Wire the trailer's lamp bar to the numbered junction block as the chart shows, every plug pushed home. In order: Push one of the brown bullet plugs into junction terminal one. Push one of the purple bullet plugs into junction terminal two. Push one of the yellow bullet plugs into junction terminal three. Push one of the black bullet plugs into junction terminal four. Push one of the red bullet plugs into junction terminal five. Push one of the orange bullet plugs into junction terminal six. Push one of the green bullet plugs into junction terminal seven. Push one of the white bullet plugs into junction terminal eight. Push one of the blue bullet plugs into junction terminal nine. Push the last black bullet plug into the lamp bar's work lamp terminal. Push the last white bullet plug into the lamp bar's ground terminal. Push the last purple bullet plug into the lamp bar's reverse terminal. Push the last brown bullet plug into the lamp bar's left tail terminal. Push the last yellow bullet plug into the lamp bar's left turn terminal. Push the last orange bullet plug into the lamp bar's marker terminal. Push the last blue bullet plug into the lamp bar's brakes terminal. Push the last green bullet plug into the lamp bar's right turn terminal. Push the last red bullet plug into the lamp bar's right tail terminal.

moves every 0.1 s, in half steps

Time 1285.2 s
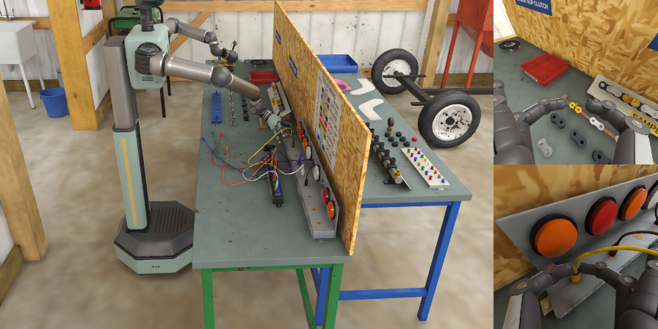C529 R559745769578547459453500411007t500487629i523602629m500512631r477603629e469661748 L497705954570547554562500421025t500523629i523398629m500480631r477397629e385649963

R497502497m500499499
R496502499
Rt500501499
R494500499
R494500499
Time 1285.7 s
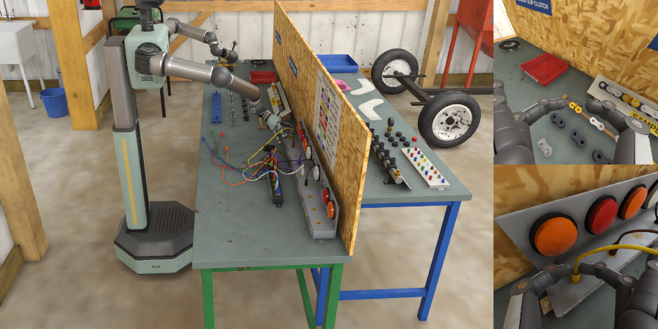C529 R559745770578547459453500411006t500487629i523603629m500512631r477603629e469661748 L497705954570547554562500421025t500523629i523398629m500480631r477397629e385649963

R494502499
R496504499
R495506497
R497510495t500502499m500499500
R497514495
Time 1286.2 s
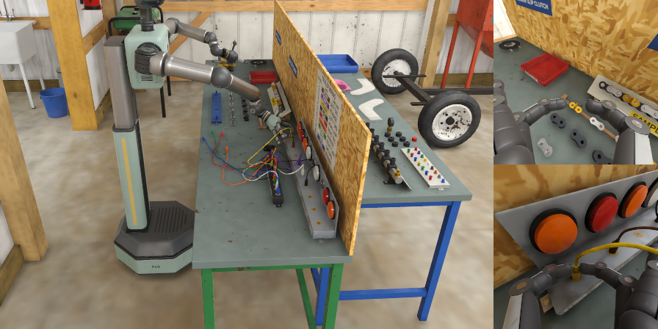C529 R559746770578546459453500412007t500487629i523603629m500512631r477603629e469662748 L497705954570547554562500421025t500523629i523398629m500480631r477397629e385649963

R497516495t500502499
Rm500498500
R500506492
R501498494t500503498m500497499
R499494494m500496499
